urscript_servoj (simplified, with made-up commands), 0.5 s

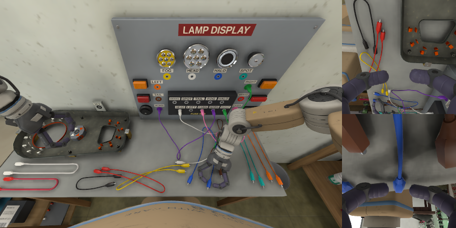R joints 79 22 -128 89 -45 29 -86, 210 -160 858, -57 28 -77, -45 -89 1, 25, tips 0 -21 130, 0 21 130. L joints 122 71 -118 119 -72 19 -33, 323 351 1069, 4 -29 -95, 99 12 0, 26, tips 0 22 130, 0 -21 130. Torso joints 606. Base. Head 0 50. Camera 93 2 1470, 63 0 -77, 0 -100 0
right: servoj([1.3710, 0.3852, -2.2275, 1.5575, -0.7896, 0.5073, -1.4949])
right: rq_move(204)
right: set_thumb([0.000, -0.021, 0.130])
right: set_index([0.000, 0.021, 0.130])
left: servoj([2.1211, 1.2313, -2.0611, 2.0767, -1.2545, 0.3358, -0.5797])
left: rq_move(203)
left: set_thumb([0.000, 0.022, 0.130])
left: set_index([0.000, -0.021, 0.130])
set_torso([0.606])
set_base([0.000, 0.000, 0.0000])
set_head([0.0008, 0.8794])

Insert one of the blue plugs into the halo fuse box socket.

right: servoj([1.3488, 0.3736, -2.2364, 1.5221, -0.7786, 0.5070, -1.5119])
right: rq_move(235)
right: set_thumb([0.000, -0.015, 0.130])
right: set_index([0.000, 0.011, 0.130])
left: servoj([2.1205, 1.2282, -2.0607, 2.0757, -1.2536, 0.3364, -0.5775])
set_base([0.000, 0.000, -0.0001])
